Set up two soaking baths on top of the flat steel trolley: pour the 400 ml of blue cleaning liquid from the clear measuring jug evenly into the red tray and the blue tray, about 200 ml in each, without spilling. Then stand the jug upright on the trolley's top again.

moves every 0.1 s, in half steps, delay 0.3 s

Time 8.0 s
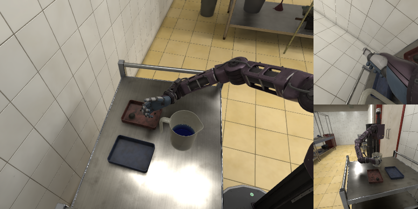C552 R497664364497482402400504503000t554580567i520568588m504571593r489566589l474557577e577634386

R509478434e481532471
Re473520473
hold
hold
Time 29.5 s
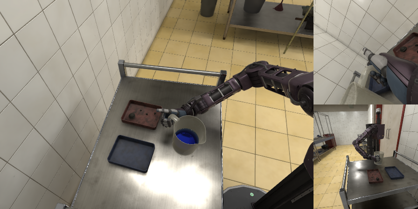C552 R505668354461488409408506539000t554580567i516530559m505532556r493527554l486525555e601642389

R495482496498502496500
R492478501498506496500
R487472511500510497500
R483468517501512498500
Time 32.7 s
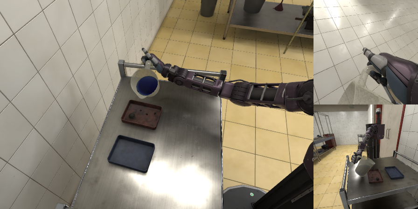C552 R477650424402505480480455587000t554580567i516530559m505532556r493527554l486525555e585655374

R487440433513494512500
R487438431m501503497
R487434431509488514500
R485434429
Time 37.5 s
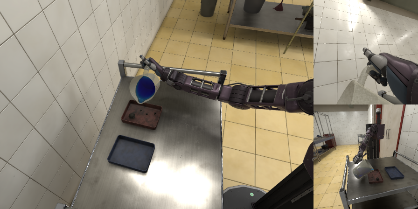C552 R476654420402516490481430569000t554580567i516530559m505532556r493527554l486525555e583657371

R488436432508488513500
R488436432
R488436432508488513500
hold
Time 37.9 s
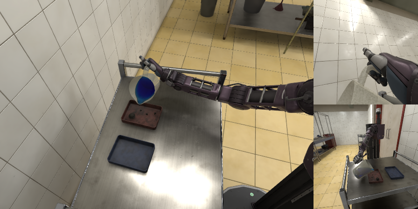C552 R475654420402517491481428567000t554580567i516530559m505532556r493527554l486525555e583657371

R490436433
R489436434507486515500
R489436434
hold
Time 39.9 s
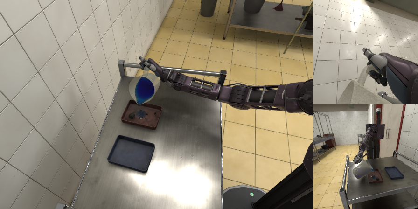C552 R475654419402518491481427565000t554580567i516530559m505532556r493527554l486525555e583657371

hold
hold
hold
hold
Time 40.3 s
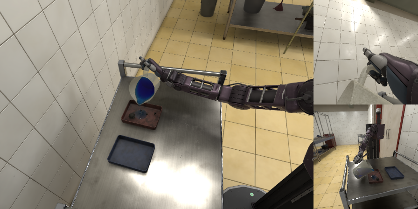C552 R475654419402518491481427565000t554580567i516530559m505532556r493527554l486525555e583657371

hold
hold
hold
R488434432
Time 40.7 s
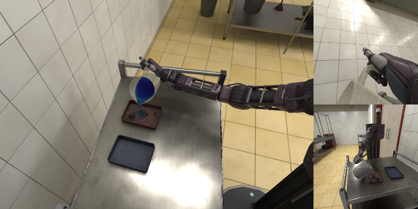C552 R475654419402518491481427565000t554580567i516530559m505532556r493527554l486525555e583657371

R488436432507488515500
hold
R490438433508488513500
R490436433508488513500m499503496
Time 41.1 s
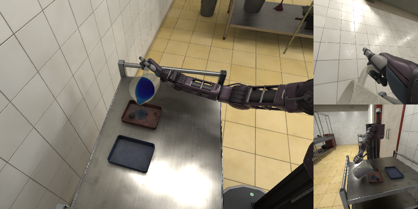C552 R475654419402518491481427565000t554580567i516530559m505532556r493527554l486525555e583657371

R491436431509488512500
R491436431m499502495
R490438433508486513500
R490438433509488514500m501503496
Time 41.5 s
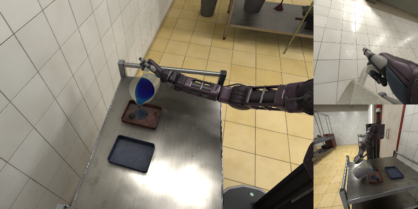C552 R475654419402518492481425564000t554580567i516530559m504532555r493527554l486525555e583657371

R490438433511488513500m502503497
hold
R490438433508488513500
R490438433508488513500m500503499
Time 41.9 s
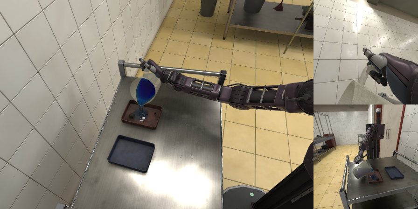C552 R475655418402519492480423561000t554580567i516530559m504532554r493527554l486525555e583657371

R490438433508488513500m499504499
R489438434508488513500m499505500
R489438434508488513500
R489438434508488513500
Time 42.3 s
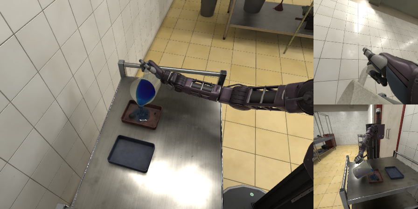C552 R475655417402520493480422559000t554580567i516530559m505532555r493527554l486525555e584658371

R491436434508488513500i500501499m501503497
R491438434508488513500
hold
R489438434508488513500
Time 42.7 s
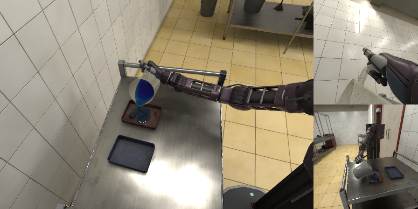C552 R475656417402521493479421558000t554580567i516530559m504533556r493527554l486525555e584658371

R490438436
R490438436
R490438436
R490436436505488514500
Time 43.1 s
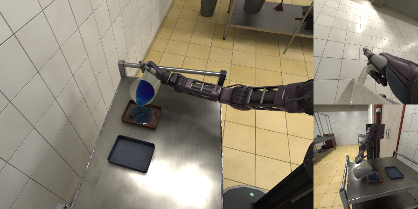C552 R475656416403521494479420556000t554580567i516531558m504533555r493527554l486525555e584658371

hold
hold
Rm500502497
R491438438505488514500m500502496
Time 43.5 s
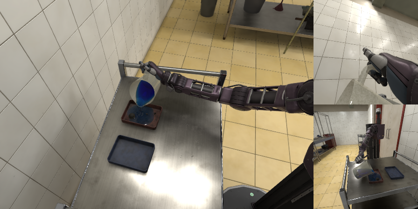C552 R476656416403521494479420556000t554580567i516531558m504533555r493527554l486525555e584658370

Rm501502495
hold
hold
Rm501503497
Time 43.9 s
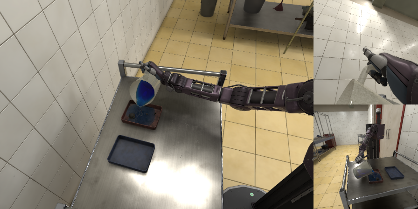C552 R476656416403522494479420556000t554580567i516531558m504532555r493527554l486525555e584658370

hold
hold
hold
hold
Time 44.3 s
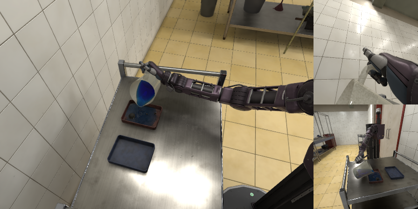C552 R476656416403522494479420556000t554580567i516531558m505532554r493527554l486525555e584658371

hold
hold
hold
hold
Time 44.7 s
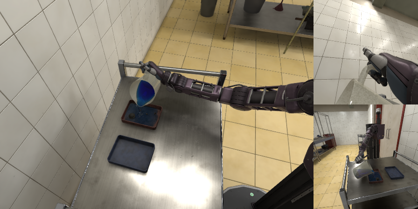C552 R476656416403522494479420556000t554580567i516531558m505532554r493527554l486525555e584658371

hold
hold
R489436437505488514500
R487436436508488513500
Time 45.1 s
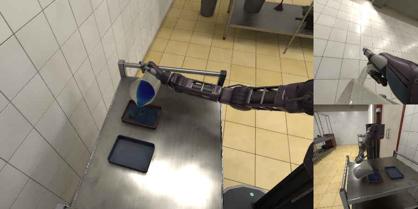C552 R476656416403522494479420556000t554580567i516531558m505532554r493527554l486525555e584658371

R489436434
R489436434509488512500
R490434433509488512500
R490434433511488513500
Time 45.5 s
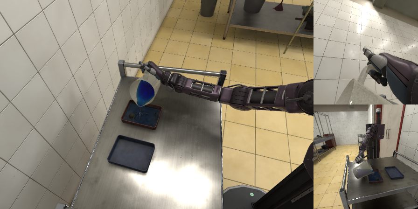C552 R475656416403522494478419555000t554580567i516531558m505532554r493527554l486525555e584658371

R490436433511488513500
R489438434
R489438434509490512500
R490438436
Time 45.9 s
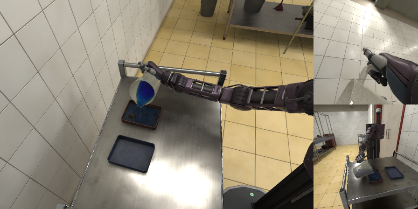C552 R475655415403523495478418552000t554580567i516531558m505532554r493527554l486525555e584658371

R490440436509488512500
R491440438
hold
R492440440506490512500
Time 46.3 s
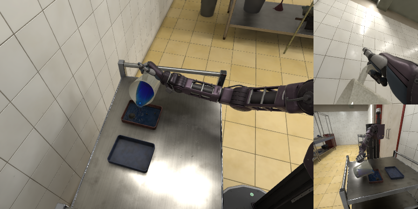C552 R475654414403524496477416550000t554580567i516531558m505532554r493527554l486525555e584658370

hold
hold
R491444441
hold
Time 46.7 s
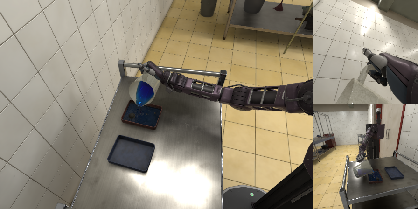C552 R475654413403525496477416548000t554580567i516531558m505532554r493527554l486525555e585658371

hold
hold
hold
hold
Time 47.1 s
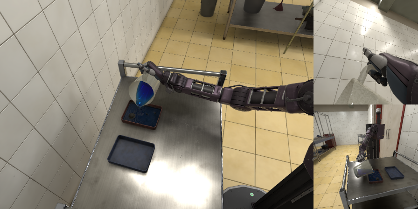C552 R475654413403525496477416548000t554580567i516531558m505532554r493527554l486525555e585659370

hold
hold
hold
hold
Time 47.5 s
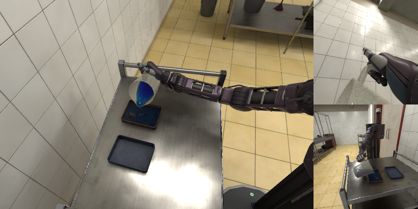C552 R475654413403525496477416548000t554580567i516531558m505532554r493527554l486525555e585659370

hold
hold
hold
hold
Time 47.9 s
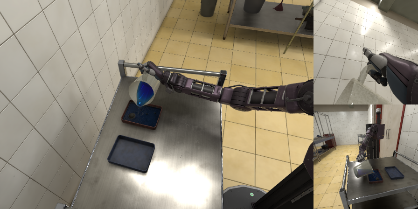C552 R475654413403525496476416548000t554580567i516531558m505532554r493527554l486525555e585659370

hold
R492444444502488514500
R492446447499488514500
R492446450497488515500
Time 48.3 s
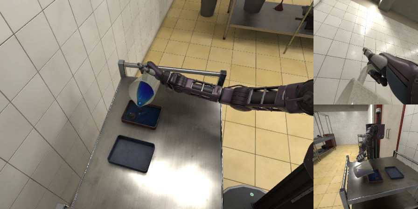C552 R475654413403525496476416548000t554580567i516531558m505532554r493527554l486525555e585658370

R494446451495488516500
R494446451493488517500
R493444452493488517500
R490438450493486517500
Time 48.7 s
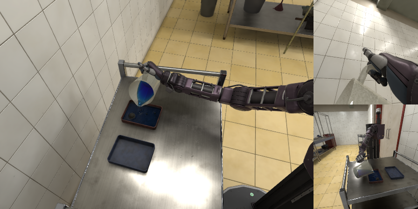C552 R475655414403524495477417551000t554580567i516531558m505532554r493527554l486525555e584658370

R489434447493486517500
R489430444495488516500
R488430442495488516500
hold
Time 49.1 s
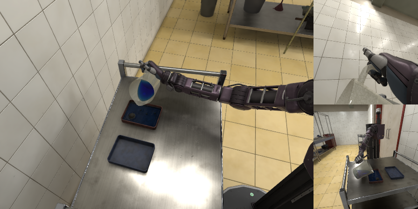C552 R475656417403521493479421557000t554580567i516531558m505532554r493527554l486525555e584658371

hold
R489436434504488515500
hold
hold
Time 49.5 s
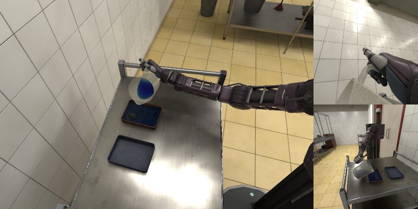C552 R475655418402520492480424561000t554580567i516531558m505532554r493527554l486525555e583657371

hold
hold
hold
hold
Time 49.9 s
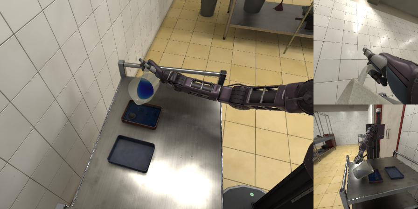C552 R475655418402519492480424561000t554580567i516531558m505532554r493527554l486525555e583657371

hold
hold
hold
hold
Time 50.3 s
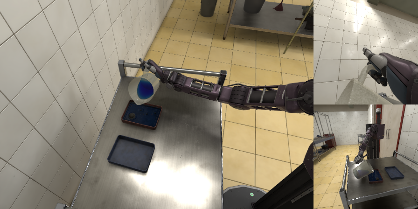C552 R475655418402519492480424561000t554580567i516531558m505532554r493527554l486525555e583657371

hold
hold
hold
hold
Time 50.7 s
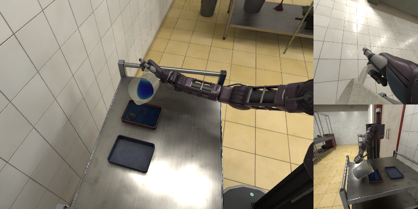C552 R475655418402519492480424561000t554580567i516531558m505532554r493527554l486525555e583657371

hold
hold
hold
R489434437502488514500
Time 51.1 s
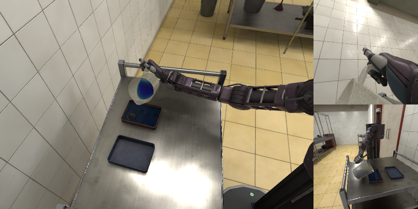C552 R475655418402519492480424561000t554580567i516531558m505532554r493527554l486525555e583657371

R489432437501486516500
R489426437498486516500
R489422434497486515500
R486418428494484511500
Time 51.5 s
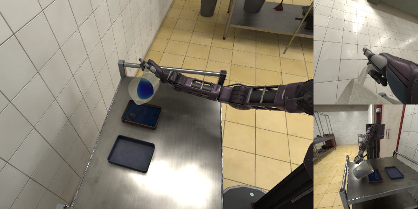C552 R475655418402519492480424562000t554580567i516531558m505532554r493527554l486525555e583657371

R482418417493482510500
R476420408496478509500
R470428399497474508500
R468436395500472507500
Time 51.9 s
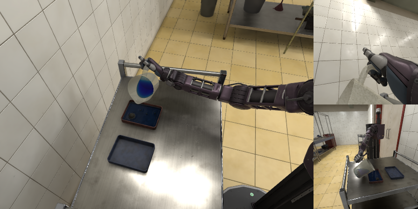C552 R475651417402519489478427565000t554580567i516531558m505532554r493527554l486525555e584657371

R469444390501470506500
R469452387502470504500
R470460386502472504500
R472466390502472504500
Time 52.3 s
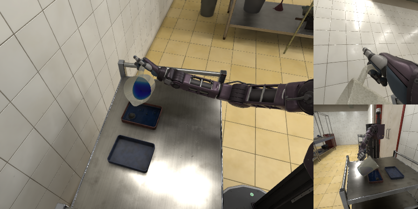C552 R470646408404519479471430566000t554580567i516531558m505532554r493527554l486525555e583656372

R474472391503474502500
R476474395505474504500
R477480393506474502500m499502499
R478486395504476501500m499503499
